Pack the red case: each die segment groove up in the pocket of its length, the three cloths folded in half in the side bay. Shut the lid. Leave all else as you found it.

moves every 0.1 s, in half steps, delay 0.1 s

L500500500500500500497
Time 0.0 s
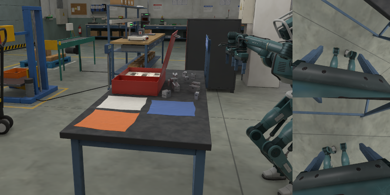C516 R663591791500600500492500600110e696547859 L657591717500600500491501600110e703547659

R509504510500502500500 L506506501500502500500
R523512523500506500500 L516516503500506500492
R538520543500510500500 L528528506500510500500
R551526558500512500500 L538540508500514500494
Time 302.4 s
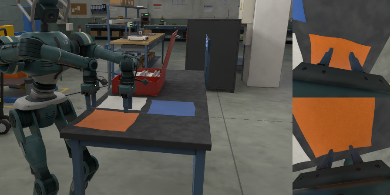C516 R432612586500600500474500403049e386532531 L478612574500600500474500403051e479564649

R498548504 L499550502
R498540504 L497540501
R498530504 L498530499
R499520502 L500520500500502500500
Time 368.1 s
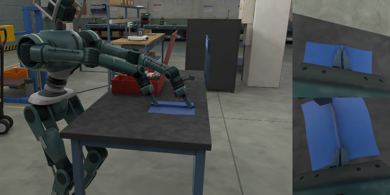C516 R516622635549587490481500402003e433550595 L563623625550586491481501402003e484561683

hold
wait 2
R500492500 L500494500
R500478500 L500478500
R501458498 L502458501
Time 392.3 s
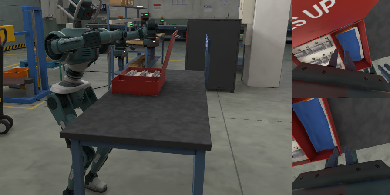C516 R461583691500600501479501402020e431530621 L509571720501600499430500428020e496533793

R477500400498504499500 L504482502502536501500
R472500400499504502500 L503482499500536500500
R467500402499504502500 L503482499500536500500
R464500405500506500500e412504443 L504482500500538500500
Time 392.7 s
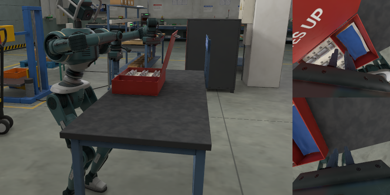C516 R455583667500600500476500403020e416532605 L510567720500600500412500452020e497532791

R460500408500506500500 L503482499500538500500e498482495
R460498408499506502500 L503482499500536500500e496476500
R459500405499506502500 L503484497500536500500e497480497
R459500405500506500500 L504486495500536500500
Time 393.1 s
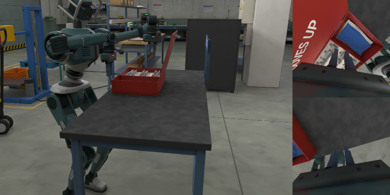C516 R447583647500600500472500404020e396534594 L510563720500600500402500478020e496529791

R457500404500506500500 L504486495500536500500
R459500410499506502500 L502486495500536500500e499488493
R467500426499506502500 L502490496500530500500e497484497
R477500448 L503492497501520498500e496484498
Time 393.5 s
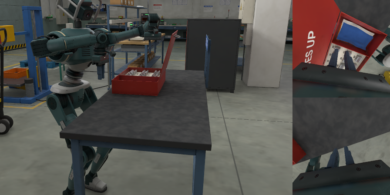C516 R439583627500600500468500405020e376537589 L511560719500600500400500505020e496527789

R488500473498502499500 L503496499500510500500
L500500500500504500500
hold
L500500500
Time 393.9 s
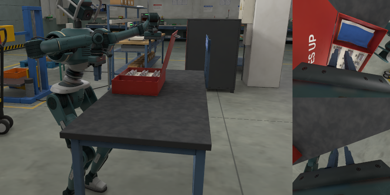C516 R437583622500600500466500406020e369538589 L511559719500600500401500512020e496525789

hold
R500492500e500490500 L500492500e500492500
R500478500e500476500 L500478500e500478500
R500462500e500462500 L500462500e500464500
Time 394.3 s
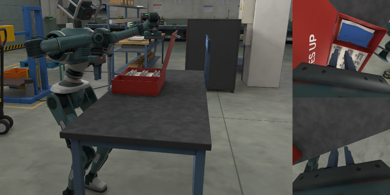C516 R437581622500600500466500406020e369538589 L511558719500600500401500512020e496525789

R500452500e502456501 L500452500e500456500
R500446500e502454501 L500446500e499452497
R500456500e502458501 L500456500e500458500
R500460500e500460500 L500460500e500458500
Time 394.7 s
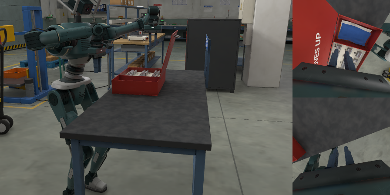C516 R437571622500600500466500406020e369529589 L511547719500600500401500512020e496516789

R500458500e500458500 L500458500e500458500
R500458500e500458500 L500458500e500458500
R500460500e500458500 L500460500e500458500
R500460500e500458500 L500460500e500458500
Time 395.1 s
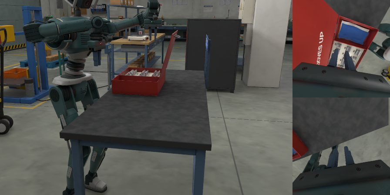C516 R437562622500600500466500406020e369520589 L511539719500600500401500511020e496507789

R500462500e500460500 L500462500e500460500
R500472500e500464500 L500472500e501464503
R500486500e500478500 L500486500
hold
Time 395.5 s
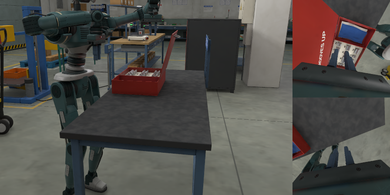C516 R437555622500600500466500406020e369511589 L511531719500600500401500511020e496498789

hold
hold
hold
R500500500
B499502500
